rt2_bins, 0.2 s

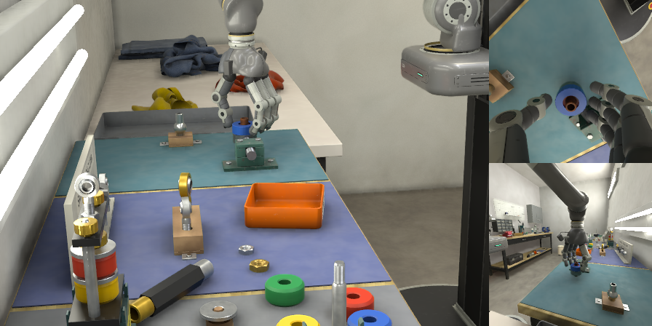R 603 129 932, 0 0 -100, -75 66 0, 68, tips 0 -46 176, 30 43 178, 0 44 178, -30 44 178. Camera 838 1960 1399, -12 -95 -29, -99 14 -3

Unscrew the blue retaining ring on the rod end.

0 128 128 128 128 128 45 145 128 128 128 128 128 128 128 128 128 128 128 128
